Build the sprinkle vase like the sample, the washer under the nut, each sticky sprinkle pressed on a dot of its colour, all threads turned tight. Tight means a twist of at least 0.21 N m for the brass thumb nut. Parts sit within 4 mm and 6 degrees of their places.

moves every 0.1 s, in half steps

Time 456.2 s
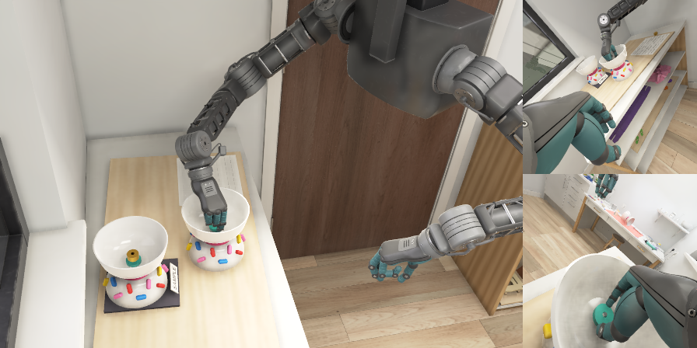C539 R480768522500600499545499411021t516517624i516562626m507545562r490543556e496715627 L584744461500600500597500477030t515475624i523431626m506431625r490460566e688697490

R500508500
R500506500
hold
hold
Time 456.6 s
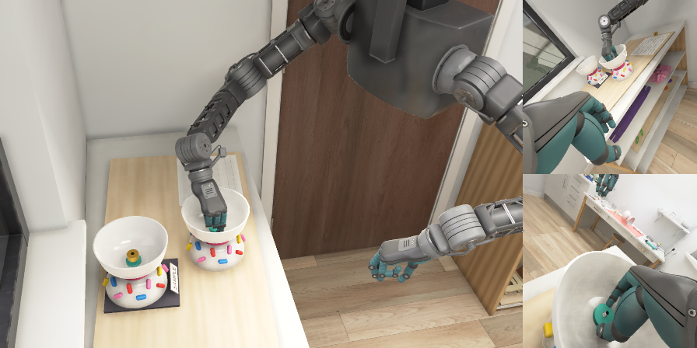C539 R480770522500600499545499411021t516517624i516562626m507545562r490543556e497715626 L584744461500600500597500477030t515475624i523431626m506431625r490460566e688697490

Rt501512498
R500498500t500506499i500494498
Rt500499500i500501500
R499496502t500498500i500502500
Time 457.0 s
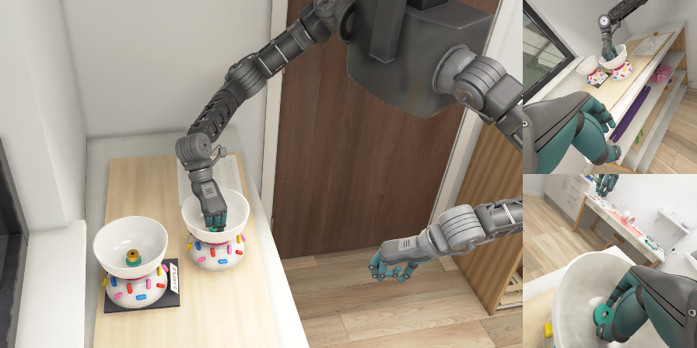C539 R480769522500600499545499411022t516517624i516563625m507545562r490543556e497715626 L584744461500600500597500477030t515475624i523431626m506431625r490460566e688697490

R499492502t500496500i500504500
R500482500t500492500i500514500m500499503r500499503
R500470500t500496500i500514500m500498507r500499505
R500452500t500502500i500509500m500499508r500499505
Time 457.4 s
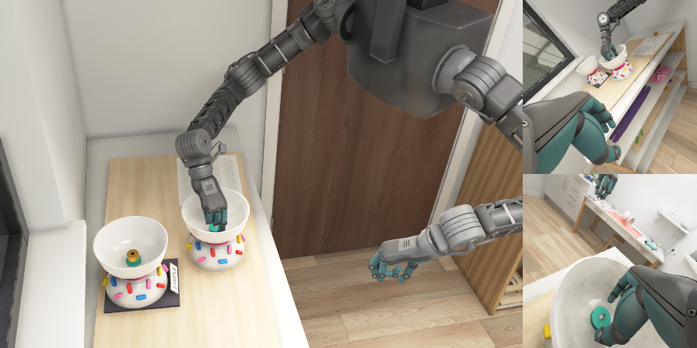C539 R480766523500600499545499411034t516510624i516575626m507544565r490542558e496714627 L584744461500600500597500477030t515475624i523431626m506431625r490460566e688697490

R500438500t500506500m500499507r500499506
R500432500i499499500m500500505r500499505
R500432500t499503500r500499504
R500432500
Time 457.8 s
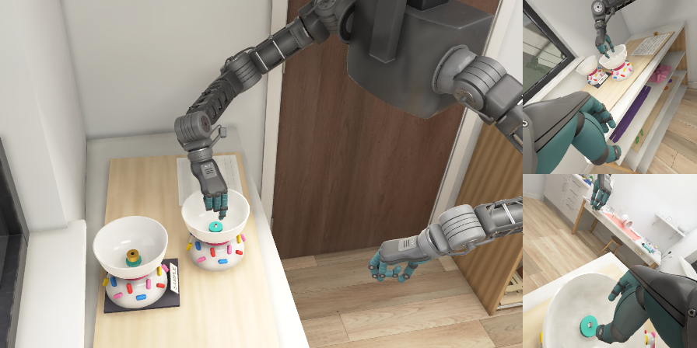C539 R480753522500600499545499411029t516516624i515577626m507543573r490541564e493710628 L584744461500600500597500477030t515475624i523431626m506431625r490460566e688697490

R500438500m500500501
R500460500
R500486500
hold
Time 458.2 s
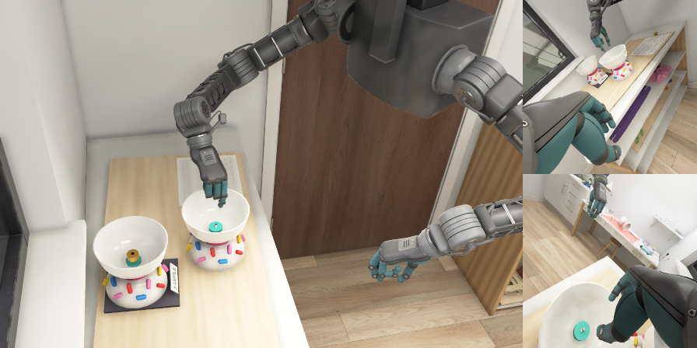C539 R480742522500600499545499411029t515516624i515577626m507543574r490540566e491707628 L584744461500600500597500477030t515475624i523431626m506431625r490460566e688697490

hold
L500500500
R502500497 L504500501500498500500 B500500498
R507500490502498501500 L510500500 B500500495
R511500484502496501500 L518500498500496500500 B500500491
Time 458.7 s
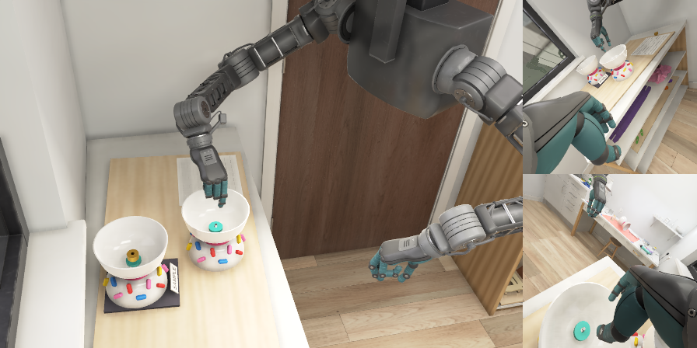C539 R480743522500600500545500411029t515516624i515577626m507543574r490540566e491707627 L584744461500600500597500477030t515475624i523431626m506431625r490460566e688697490

R513500477500494500500 L525500495500494500500 B500500488
R515500474500494500500 L531502497500494500500 B501500485
R520500470500494500500 L534500497500494500500 B501500483
R524500465500492500500 L536498493500492500500 B500500481
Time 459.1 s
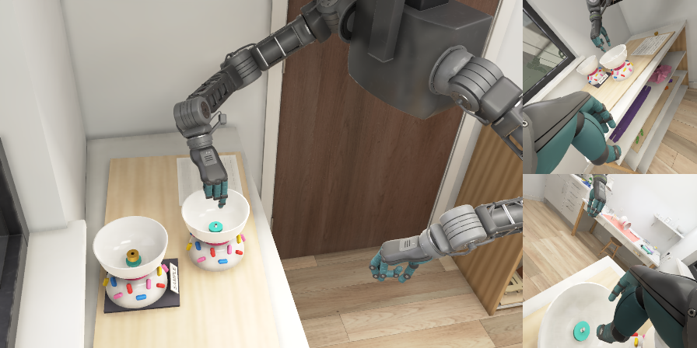C539 R480743522500600500545500411029t515516624i515577626m507543574r490540566e493707626 L585744461500600500597500477030t515475624i523431626m506431625r490460566e687700492

R525500464500492500500 L541500494500490500500 B500500479
R526500462500492500500 L545500495500490500500 B500500478
R524500461500490500500e507490466 L543500493500492500500 B501500478
R523500463500490500500e505488465 L542500495500492500500 B501500479
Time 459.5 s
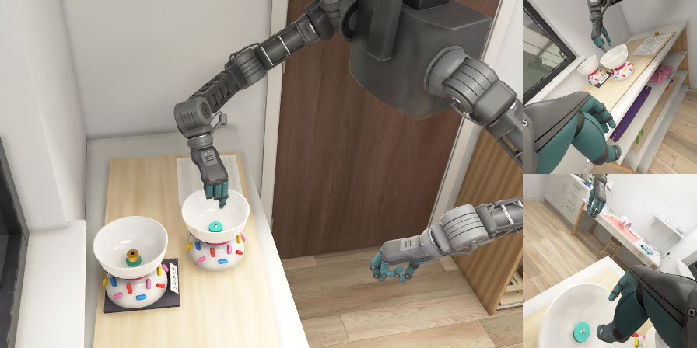C539 R480743522500600500546500411029t515516624i515577626m507543574r490540566e497705625 L585744461500600500597500478030t515475624i523431626m506431625r490460566e686704496

R523498463498492499500 L541500494500492500500 B500499480
R522500469500492500500 L537500496501492498500 B500500481
R518502474500494500500 L531500497501494498500 B500501483
R515498471499494502500 L526498494498494499500 B500500486
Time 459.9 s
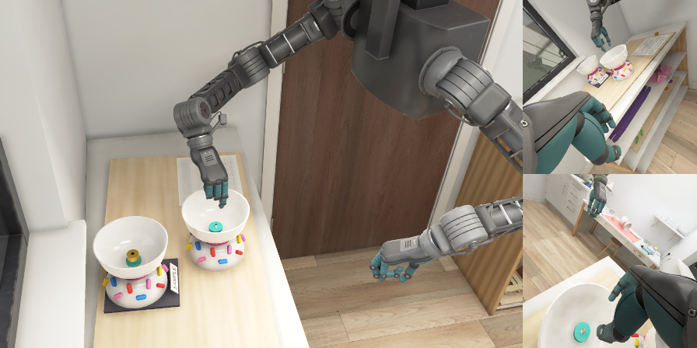C539 R480743522501600500545500411029t515516624i515577626m507543574r490540566e500704624 L585744461500600500597500478030t515475624i523431626m506431625r490460566e684705498

R512500482 L520502499500496500500 B500499490
R508502491500498500500 L514502500500498500500 B501500493
L507500497500498500500
R502498494
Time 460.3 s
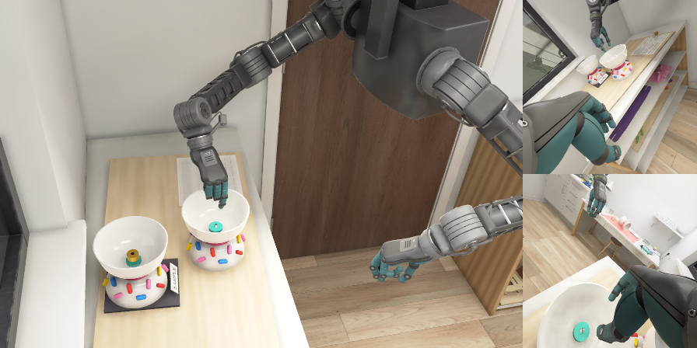C539 R480743522500600499545499411029t515516624i515577626m507543574r490540566e501704624 L585744461500600500597500478030t515475624i523431626m506431625r490460566e683706499

hold
hold
hold
hold
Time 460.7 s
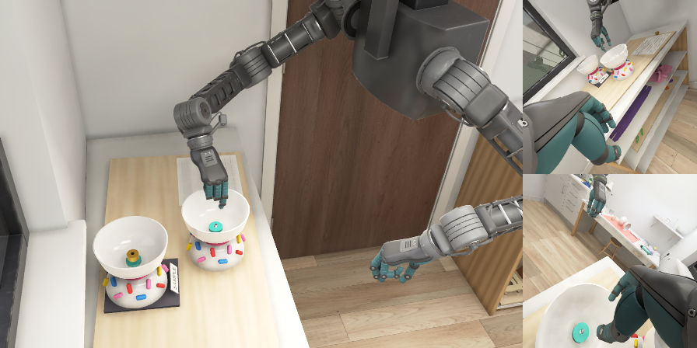C539 R480743521500600499545499411029t515516624i515577626m507543574r490540566e501704624 L585744461500600500598500478030t515475624i523431626m506431625r490460566e683706499

hold
R499504509499510504500t500501500i500499500
R496506517500522510500
R483504525499536512500
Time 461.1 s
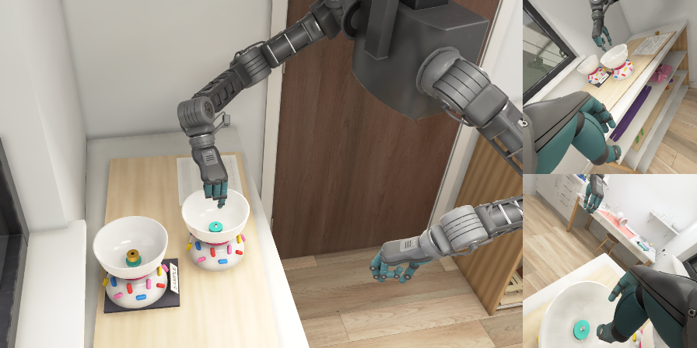C539 R480743523496600500538501408028t515517624i515576626m507543574r490540566e500705628 L585744461500600500598500478030t515475624i523431626m506431625r490460566e683706499

R468496529498544511500
R455494534499548509500
R447490534498550506500
R442490535498552503500
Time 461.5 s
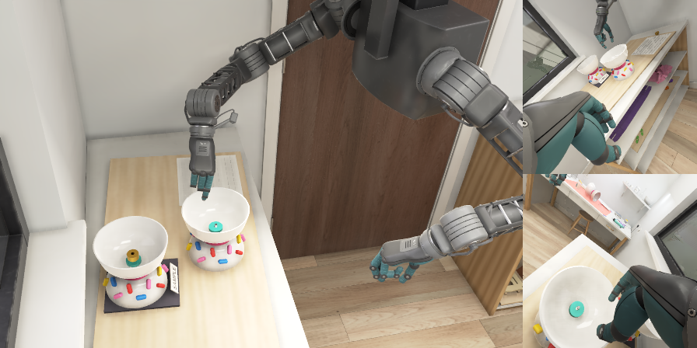C539 R470742530490599501504501400027t515517624i515576626m507543574r490540566e499707638 L585744461500600500598500478030t515475624i523431626m506431625r490460566e683706499

R438490537497550501500
R436492541498550499500
R436494543497550498500
R437496546497550498500
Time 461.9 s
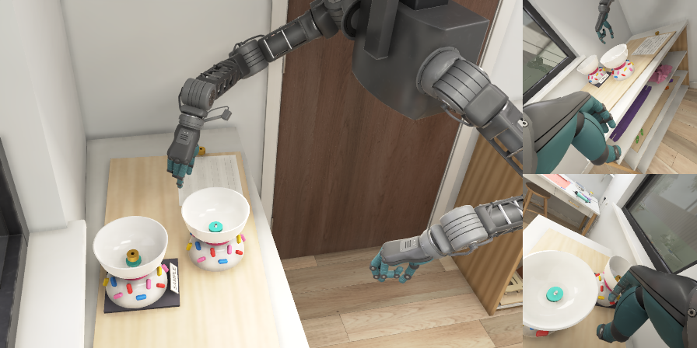C539 R457740539491600502466499406027t515517624i515576626m507543574r490540566e499707645 L585744461500600500598500478030t515475624i523431626m506431625r490460566e683706499

R435498548498550496500
R437500549496550495500
R438502552496550495500
R441506554496550495500e498496518
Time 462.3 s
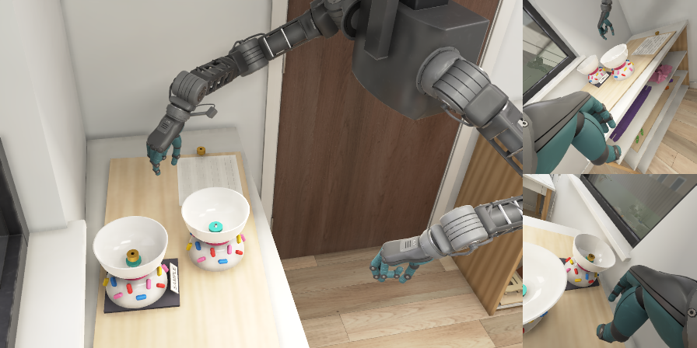C539 R443740550496600502434499425027t515517624i515576626m507543574r490540566e499708649 L585744461500600500598500478030t515475624i523431626m506431625r490460566e683706499

R446506550496548495500
R457506541496538495500
R474506528498524496500
R488504514499512497500
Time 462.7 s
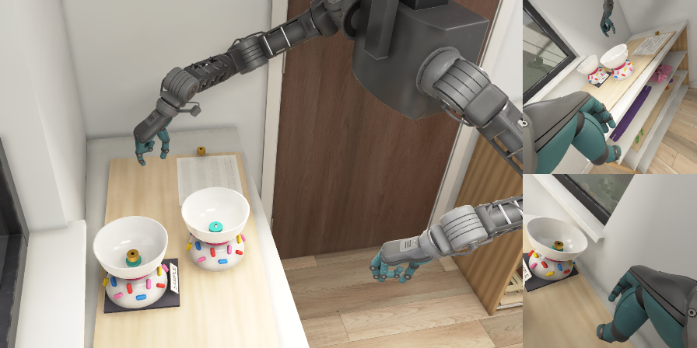C539 R434741558499600500416500445027t515517624i515576626m507543574r490540566e499708651 L585744461500600500598500478030t515475624i523431626m506431625r490460566e683706499

hold
hold
hold
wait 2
Re506510495
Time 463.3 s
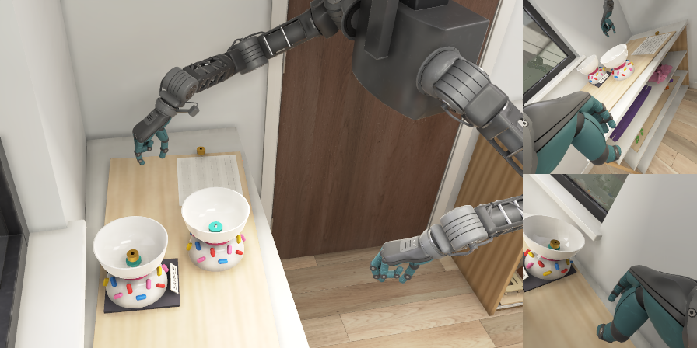C539 R434741559500600500415500448027t515517624i515576626m507543574r490540566e499708651 L585744461500600500598500478030t515475624i523431626m506431625r490460566e683706499

R500498500e521530480
Re532544468
R500500500e535546463
Re537544460
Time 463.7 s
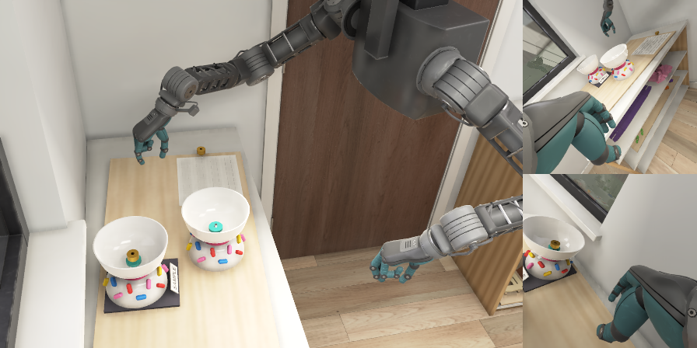C539 R434741559501600500415500448027t515517624i515576626m507543574r490540566e504715645 L585744461500600500598500478030t515475624i523431626m506431625r490460566e683706499

R496500502e539540454
Re541536451
R499502502e542530449
Re544526447
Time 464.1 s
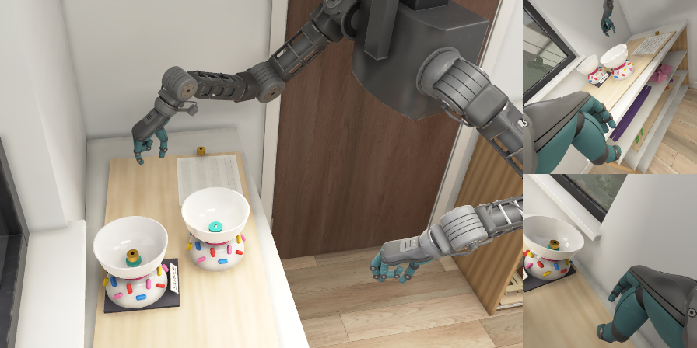C539 R434741559501600500415500447027t515517624i515576626m507543574r490540566e513723634 L585744461500600500598500478030t515475624i523431626m506431625r490460566e683706499

R499500502501502503500e543520445
R499500502e542514442
Re536508447
hold
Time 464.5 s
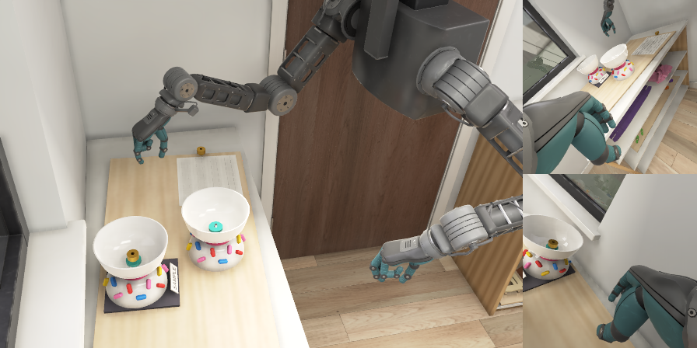C539 R434741559500600500415500448027t515517624i515576626m507543574r490540566e522726622 L585744461500600500598500478030t515475624i523431626m506431625r490460566e683706499

R500500500
hold
R500500500
hold
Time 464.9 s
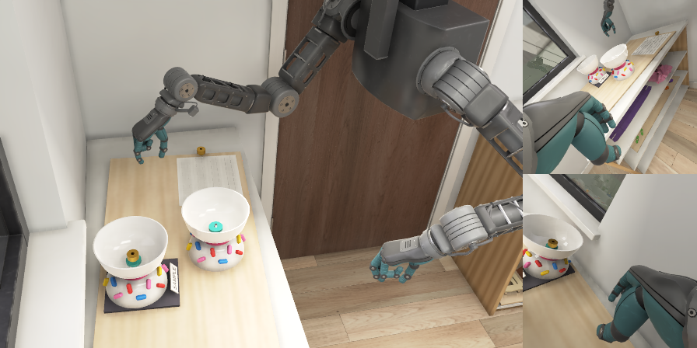C539 R434741559499600500415500448027t515517624i515576626m507543574r490540566e522727622 L585744461500600500598500478030t515475624i523431626m506431625r490460566e683706499

R501490506500502500500
R506468516500504500500e485498521
R516462540500512500500e478504557
R529480578501526498500e485518599
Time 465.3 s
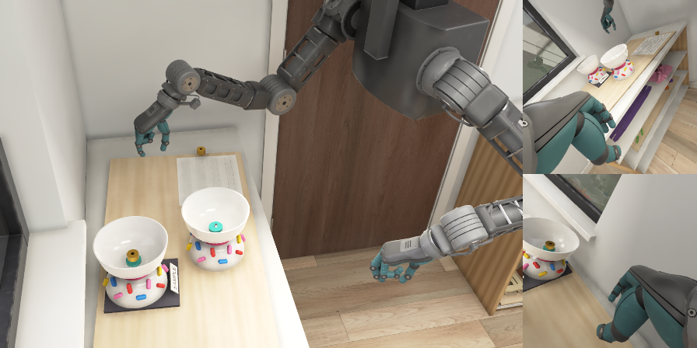C539 R435737562499600500413499450027t515517624i515576626m507543574r490540566e520727628 L585744461500600500598500478030t515475624i523431626m506431625r490460566e683706499

R541506606499534497500e505528615
R547526612498534499500e536536600
R544538608500532500500e557540580
R543546607501530498500
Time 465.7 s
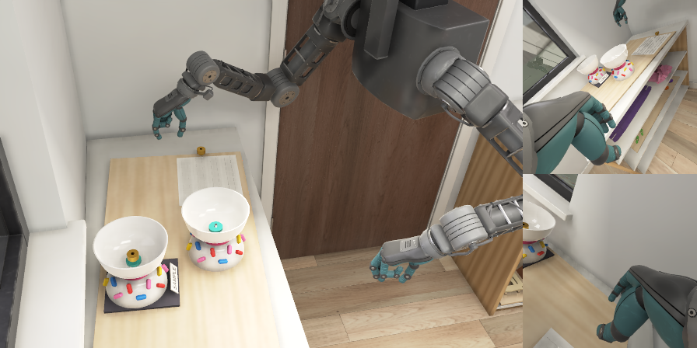C539 R444740587499600500403499475027t515517624i515576626m507543574r490540566e526734649 L585744461500600500598500478030t515475624i523431626m506431625r490460566e683706499

R540550608501530498500
R538554607501530498500
R539558602501530498500
R538562599500530500500
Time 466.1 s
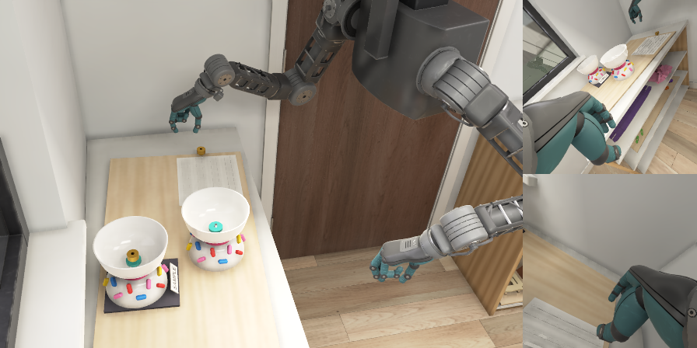C539 R452750607500600500400500494027t515517624i515576626m507543574r490540566e542740663 L585744461500600500598500478030t515475624i523431626m506431625r490460566e683706499

R538564599500528500500
R538568597501528498500
R534576591501530498500
R531586582500530500500
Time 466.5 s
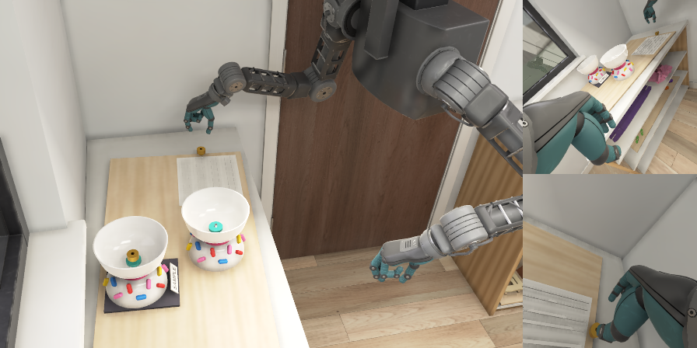C539 R461767631501600499402501519027t515517624i515576626m507543574r490540566e561742673 L585744461500600500598500478030t515475624i523431626m506431625r490460566e683706499

R525580563502524501500
R514558536503514499500
R504534512500506500500
R499512502500502500500
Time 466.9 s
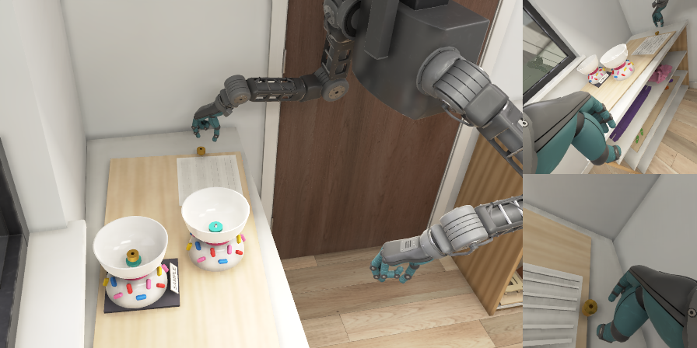C539 R464780640501600500405501531027t515517624i515576626m507543574r490540566e569742674 L585744461500600500598500478030t515475624i523431626m506431625r490460566e683706499

hold
R500500500
hold
R493508493500496500500e491498506
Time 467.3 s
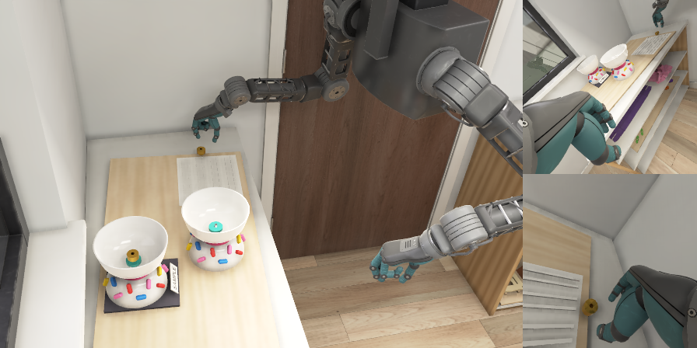C539 R464781640501600500405501531027t515517624i515576626m507543574r490540566e570742674 L585744461500600500598500478030t515475624i523431626m506431625r490460566e683706499

R481522478500490500500
R475530473501486503500
R483534479501490503500
R492530490500494500500
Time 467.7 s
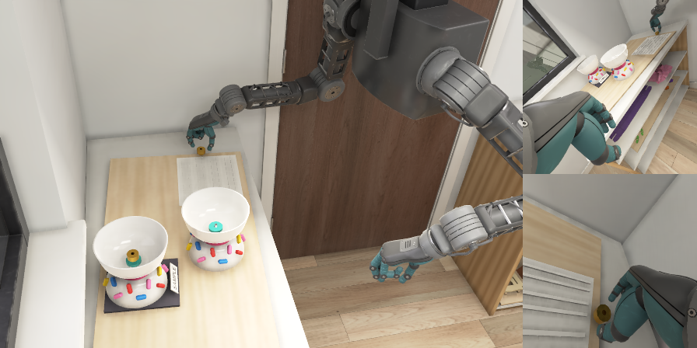C539 R460788635500600500403500523027t515517624i515576626m507543574r490540566e566742673 L585744461500600500598500478030t515475624i523431626m506431625r490460566e683706499

R498522496
R498514499
R500508500
hold
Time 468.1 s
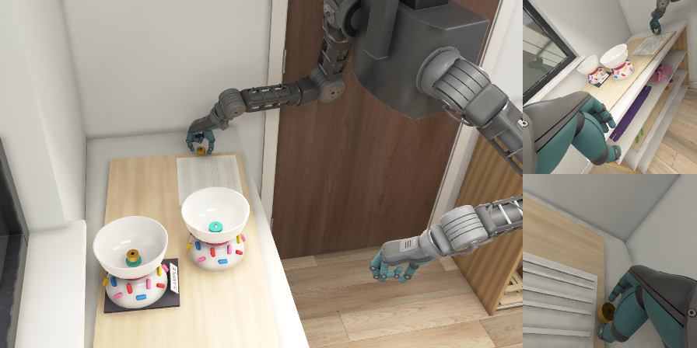C539 R460790635500600500403500522027t515517624i515576626m507543574r490540566e565742673 L585744461500600500598500478030t515475624i523431626m506431625r490460566e683706499

hold
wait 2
Rt500505500i500494500
hold
Rt500505500i500494500
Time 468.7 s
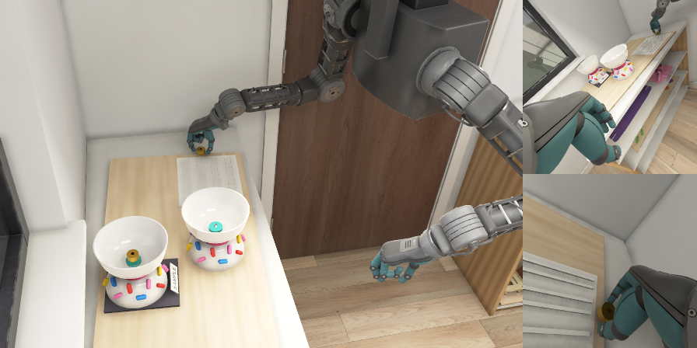C539 R460790635500600500403500523022t515520624i515572626m507543574r490540566e565742673 L585744461500600500598500478030t515475624i523431626m506431625r490460566e683706499

Rt500504500i500494500
Rt500504500i500494500
Rt500504500i500493500
Rt500505500i501493500
